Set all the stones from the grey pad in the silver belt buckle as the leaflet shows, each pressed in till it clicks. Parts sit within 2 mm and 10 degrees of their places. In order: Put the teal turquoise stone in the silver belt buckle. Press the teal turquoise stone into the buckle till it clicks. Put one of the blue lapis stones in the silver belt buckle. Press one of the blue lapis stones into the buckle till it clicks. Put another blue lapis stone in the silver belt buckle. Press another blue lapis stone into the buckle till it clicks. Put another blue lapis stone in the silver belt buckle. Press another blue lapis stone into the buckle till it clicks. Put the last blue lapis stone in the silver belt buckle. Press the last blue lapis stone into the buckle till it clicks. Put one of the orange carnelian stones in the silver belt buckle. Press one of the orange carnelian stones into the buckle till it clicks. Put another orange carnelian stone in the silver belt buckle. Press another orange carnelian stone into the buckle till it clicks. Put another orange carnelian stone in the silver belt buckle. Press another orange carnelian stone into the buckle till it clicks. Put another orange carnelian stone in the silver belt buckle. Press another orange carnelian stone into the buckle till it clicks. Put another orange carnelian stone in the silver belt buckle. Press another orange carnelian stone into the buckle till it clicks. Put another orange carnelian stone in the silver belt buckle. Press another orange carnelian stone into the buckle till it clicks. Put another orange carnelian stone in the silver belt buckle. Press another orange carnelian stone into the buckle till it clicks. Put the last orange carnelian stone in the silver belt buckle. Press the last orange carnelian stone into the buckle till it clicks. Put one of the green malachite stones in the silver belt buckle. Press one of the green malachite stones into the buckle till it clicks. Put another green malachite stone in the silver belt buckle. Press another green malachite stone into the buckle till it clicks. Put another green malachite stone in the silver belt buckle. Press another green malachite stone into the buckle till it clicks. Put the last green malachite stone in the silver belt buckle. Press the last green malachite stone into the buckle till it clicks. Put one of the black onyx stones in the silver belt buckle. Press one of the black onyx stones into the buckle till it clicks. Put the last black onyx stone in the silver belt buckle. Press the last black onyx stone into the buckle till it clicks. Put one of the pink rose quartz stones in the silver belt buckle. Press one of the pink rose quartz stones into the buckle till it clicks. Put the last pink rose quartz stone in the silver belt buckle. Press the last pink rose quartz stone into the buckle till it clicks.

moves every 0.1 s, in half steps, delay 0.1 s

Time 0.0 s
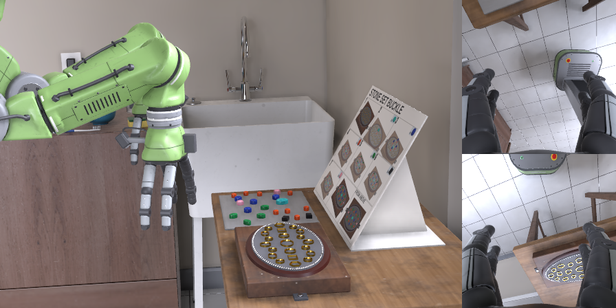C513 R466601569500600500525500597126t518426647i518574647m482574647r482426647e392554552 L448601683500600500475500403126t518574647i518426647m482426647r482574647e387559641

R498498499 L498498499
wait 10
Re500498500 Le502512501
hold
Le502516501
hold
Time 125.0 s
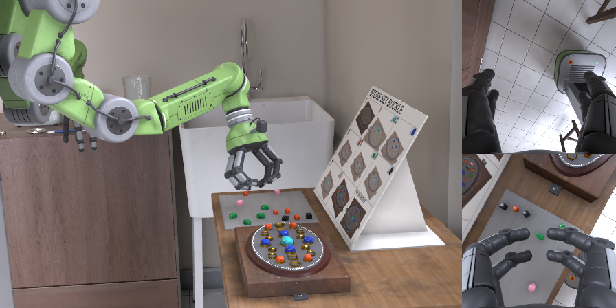C513 R508619667523590464416500445021t518481631i518518630m482518631r482482631e433572645 L384616791500600500547500412126t518574647i518426647m482426647r482574647e368576720

R488504604
R488510604
R489518602
R489532586
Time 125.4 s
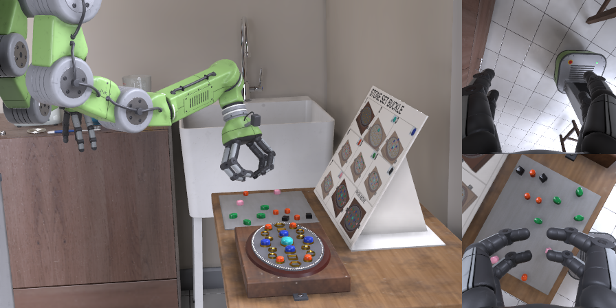C513 R506621689523590464416499445021t518481631i518518630m482518631r482482631e439569658 L384616792500600500547500412126t518574647i518426647m482426647r482574647e368576719

R493542566
R494542539
R497534516
R499522502
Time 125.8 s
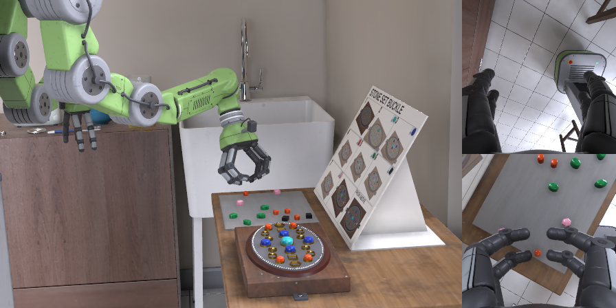C513 R504629702523590464416499445021t518481631i518518630m482518631r482482631e442570664 L384616792500600500547500412126t518574647i518426647m482426647r482574647e368576719

hold
hold
hold
R500510497
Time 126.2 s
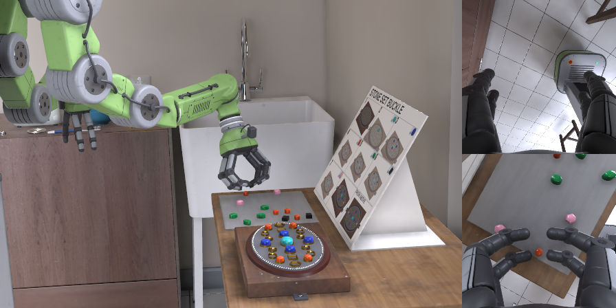C513 R505631702523591465416500445021t518481631i518518630m482518631r482482631e442570664 L384616791500600500547500412126t518574647i518426647m482426647r482574647e368576719

R501520498
R500522500
R500516500
R498510499
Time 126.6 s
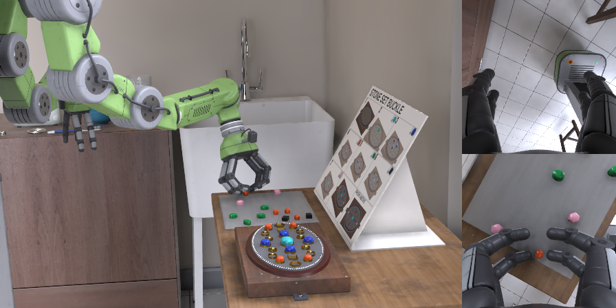C513 R505634703523591464416500445021t518481631i518518630m482518631r482482631e442571665 L384616792500600500547500412126t518574647i518426647m482426647r482574647e368576719

hold
hold
hold
Rt500505500i500498501m500498501r500502501
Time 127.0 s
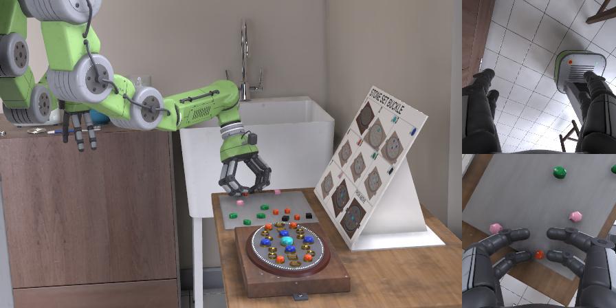C513 R505635703523591465416500445021t518481631i518518630m482518630r482482630e442571665 L384616791500600500547500412126t518574647i518426647m482426647r482574647e368576719

R498502496t500507499i500495500m500495500r500504500
Rr500505500
Rt500504500i500495500m500495500r500505500
Rt500498500i500499500m500500501r500501500
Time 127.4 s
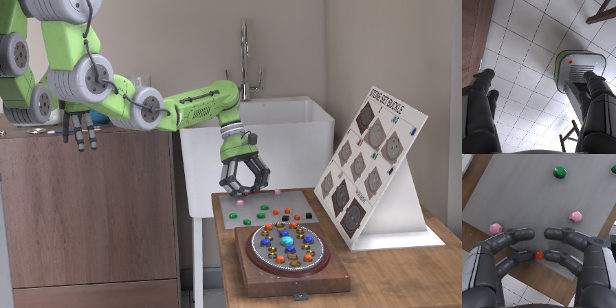C513 R505635703523591465416500445009t518488630i518513631m482513630r482486630e442572665 L384616792500600500547500412126t518574647i518426647m482426647r482574647e368576719

Rt500501498i500494497m500495498r500505498
Rt500506496i500489493m500489494r500511494
Rt500509494i500486491m500485491r500515491
Rt500506497i500491495m500487493r500513493
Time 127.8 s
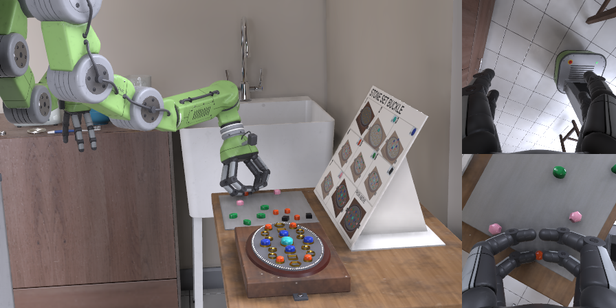C513 R505635702523591465416500445000t518492627i518505626m482512629r482488629e442572665 L384616792500600500547500412126t518574647i518426647m482426647r482574647e368576719

Rt500501499i500498499m500491495r500509495
Rt500497502i500504502m500497498r500503498
R500492497t500497504i500507505m500499502r500501502
R499480494
R500460487500502500500t500499502r500502502
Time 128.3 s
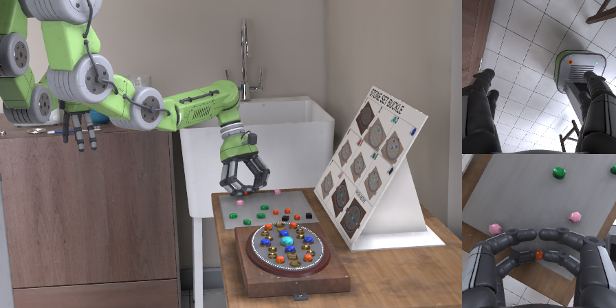C513 R505634702523591465416500445004t518489630i518510630m482513631r482487631e442571664 L384616792500600500547500412126t518574647i518426647m482426647r482574647e368576719

R500446474500504500500r500503500
R502442447500508500500
R505446421500508500500r500504499
R505460401499510502500m500497499r500504498
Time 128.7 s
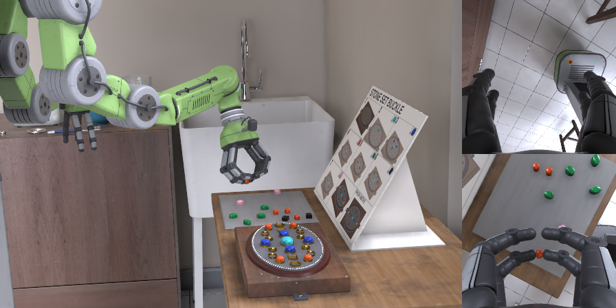C513 R505623693522591465414501448006t518489631i518511631m482513632r482487632e439570658 L384616792500600500547500412126t518574647i518426647m482426647r482574647e368576719

R506474391497510500500
R506488389497510500500m500496498
R507496390497510500500r500504497
R507500390497510500500
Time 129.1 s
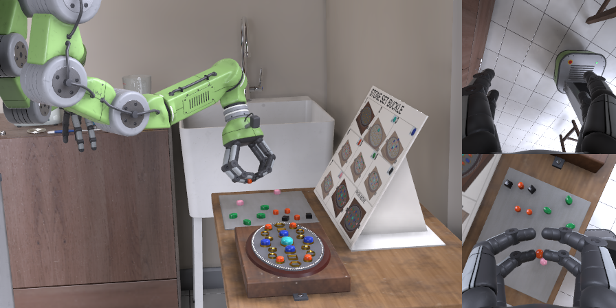C513 R507619671519591463411500454006t518489631i518511631m482513632r482488632e434571646 L384616791500600500547500412126t518574647i518426647m482426647r482574647e368576720

R507500390497510500500m500496498
R504500390500510500500m500495497e475500461
R504500390500510500500
R506498391497510500500r500504497
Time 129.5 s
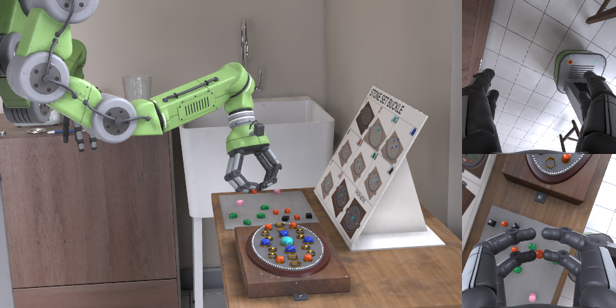C513 R508619649517591462408500460006t518489631i518511631m482512631r482488631e429572638 L384616792500600500547500412126t518574647i518426647m482426647r482574647e368575720

R506500391497510500500m500495497
R506500391498508499500r500505497
R506500391498508499500
R506498391498510499500m500495497
